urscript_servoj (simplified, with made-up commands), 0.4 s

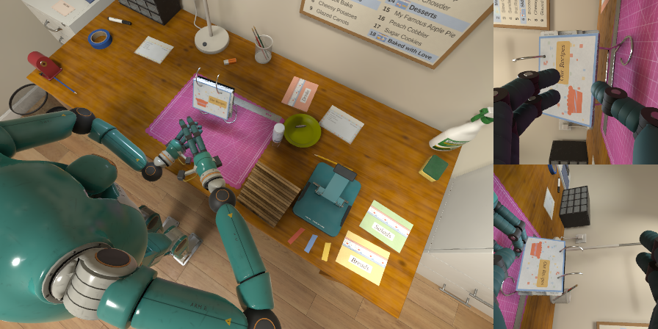R joints 27 81 -39 133 -10 5 86, 393 -119 283, 47 87 -15, 17 8 98, 120, tips 0 -69 145, 12 68 146, -12 68 147. L joints 53 20 -91 95 -46 -86 106, 482 -33 110, 99 -15 -1, -1 0 -100, 29, tips 0 24 146, 12 -23 146, -12 -23 147. Torso joints 485. Base. Camera 215 -455 948, 28 20 -94, 55 -83 -1
right: servoj([0.4694, 1.4171, -0.6833, 2.3182, -0.1678, 0.0857, 1.4951])
right: rq_move(12)
right: set_thumb([0.000, -0.069, 0.145])
right: set_index([0.012, 0.068, 0.146])
right: set_middle([-0.012, 0.068, 0.147])
left: servoj([0.9231, 0.3404, -1.5826, 1.6510, -0.8068, -1.5031, 1.8532])
left: rq_move(195)
left: set_thumb([0.000, 0.024, 0.146])
left: set_index([0.012, -0.023, 0.146])
left: set_middle([-0.012, -0.023, 0.147])
set_torso([0.485])
set_base([0.000, 0.000, 0.0000])

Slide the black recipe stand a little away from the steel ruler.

left: servoj([0.8571, 0.2934, -1.5034, 1.6227, -0.8049, -1.5192, 1.9770])
left: rq_move(91)
left: set_thumb([0.000, 0.053, 0.146])
left: set_index([0.012, -0.051, 0.146])
left: set_middle([-0.012, -0.051, 0.147])
